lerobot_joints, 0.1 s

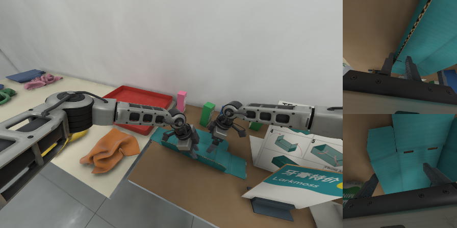R joints 81 44 -105 87 -87 60 -29, 481 -197 838, 2 20 -98, -94 33 5, 110. L joints 82 7 -108 81 -78 47 -43, 407 -108 854, -11 -45 -89, 95 -32 5, 30. Torso joints 434. Base. Head 0 40. Camera 125 0 1316, 77 0 -64, 0 -100 0
{"right_j1.pos": 81.3, "right_j2.pos": 44.1, "right_j3.pos": -105.0, "right_j4.pos": 87.4, "right_j5.pos": -87.3, "right_j6.pos": 59.8, "right_j7.pos": -28.7, "right_grip.pos": 100, "left_j1.pos": 82.1, "left_j2.pos": 7.3, "left_j3.pos": -108.3, "left_j4.pos": 80.8, "left_j5.pos": -77.7, "left_j6.pos": 46.7, "left_j7.pos": -43.1, "left_grip.pos": 27, "t1.pos": 433.8, "forward.pos": 0.0, "left.pos": 0.0, "turn_left.pos": 0.0, "pan.pos": 0.0, "tilt.pos": 40.1}

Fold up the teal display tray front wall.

{"right_j1.pos": 80.7, "right_j2.pos": 44.6, "right_j3.pos": -104.2, "right_j4.pos": 86.7, "right_j5.pos": -85.2, "right_j6.pos": 59.7, "right_j7.pos": -31.3, "right_grip.pos": 100, "left_j1.pos": 74.3, "left_j2.pos": 4.8, "left_j3.pos": -101.1, "left_j4.pos": 66.4, "left_j5.pos": -66.0, "left_j6.pos": 55.2, "left_j7.pos": -62.0, "left_grip.pos": 18, "t1.pos": 434.0, "forward.pos": -0.3, "left.pos": 0.0, "turn_left.pos": 0.0, "pan.pos": 0.0, "tilt.pos": 40.1}
